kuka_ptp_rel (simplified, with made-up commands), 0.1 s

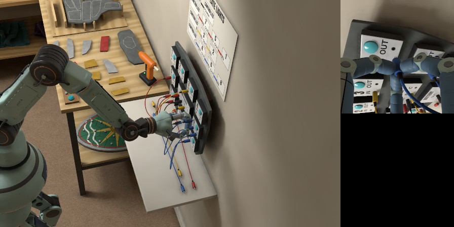R joints 25 23 113 -43 -47 -137, 643 -163 1156, 97 10 -23, -25 25 -94, 8, tips 0 -12 131, 12 6 132, -9 4 132. Torso joints 304. Base. Camera 168 -1186 2425, 24 63 -74, 95 -31 5

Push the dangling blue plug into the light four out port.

PTP_REL {A1 -0.26, A2 0.49, A3 -0.62, A4 0.77, A5 -0.02, A6 -0.33}
GRIP(0.0)
